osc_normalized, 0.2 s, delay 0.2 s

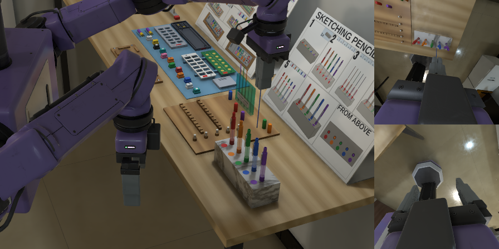R 341 -202 246, 0 0 -100, 0 -100 0, 94. L 590 96 282, 0 1 -100, 42 -91 -1, 1. Base. Camera 442 -1065 953, -1 83 -56, 100 2 2

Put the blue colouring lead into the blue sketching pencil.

[0.000, 0.000, 0.000, 0.000, 0.000, 0.000, -1.00, 0.000, 0.000, 0.000, 0.000, 0.000, 0.000, 1.00, 0.000, 0.000, 0.000]
